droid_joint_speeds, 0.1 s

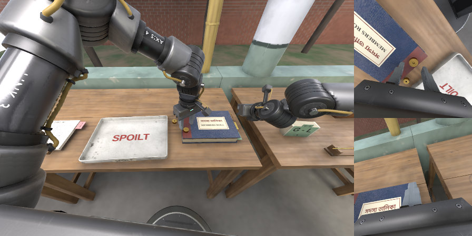R joints 109 47 -113 127 -52 -46 -29, 600 -258 123, 81 10 -57, 13 -99 0, 0. L joints 126 -6 -128 98 -44 31 -128, 491 1 93, 0 0 -100, -62 78 0, 45. Torso joints 624. Base. Head 6 46. Camera 130 8 502, 69 7 -72, 10 -99 0

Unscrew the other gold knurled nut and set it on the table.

[0.00, 0.02, 0.00, 0.02, 0.00, -0.01, 0.00, 1.00, -0.01, 0.01, 0.05, 0.02, -0.06, -0.01, -0.16, 0.59, 0.001, 0.000, 0.000, 0.00, 0.00, 0.00]
